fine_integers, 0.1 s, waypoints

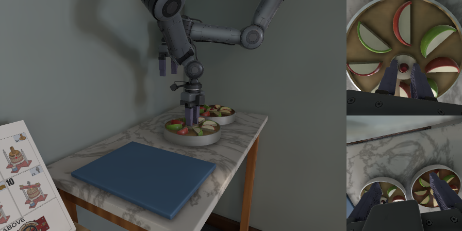R 497 -56 230, 0 0 -100, 0 -100 0, 94. L 304 83 59, 0 0 -100, -23 -97 0, 27. Base. Camera -70 886 351, 48 -83 -29, -87 -50 0
49717,-5634,23015,31416,0,0,9400,30404,8340,5897,31204,-3619,-15,2740,0,0,0

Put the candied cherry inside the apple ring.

49736,-5641,23036,31416,0,0,9400,30403,8341,6797,31200,-3769,-7,6740,-11,14,2
